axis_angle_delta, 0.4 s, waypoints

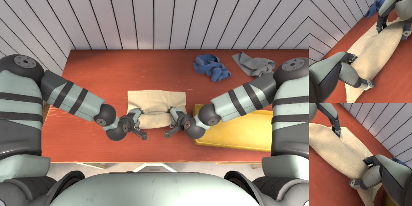R 372 -72 863, 0 22 -98, 99 14 3, 50, tips 13 12 104, 18 72 105, 4 77 105, -10 69 102. L 364 65 864, 0 -21 -98, -99 14 -3, 64, tips 13 -1 104, 18 -78 106, 4 -78 106, -11 -78 102. Base. Head 0 62. Camera 119 0 1514, 47 0 -88, 0 -100 0

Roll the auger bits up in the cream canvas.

right position: 0.0 0.0 -0.2; rotation: -0.22 0.88 0.42 0.2; gripper: 3.4; thumb: 0.1 1.5 -0.2; index: 0.0 -1.2 -0.1; middle: 0.0 -0.5 0.0; ring: 0.0 0.0 0.0
left position: 0.3 0.0 0.0; gripper: 5.5; thumb: 0.0 -0.8 0.0; index: 0.0 -0.1 0.0; middle: 0.0 0.8 0.0; ring: 0.0 0.8 0.0
base: 0.0 0.0 0.0
head: 0.1 -0.1
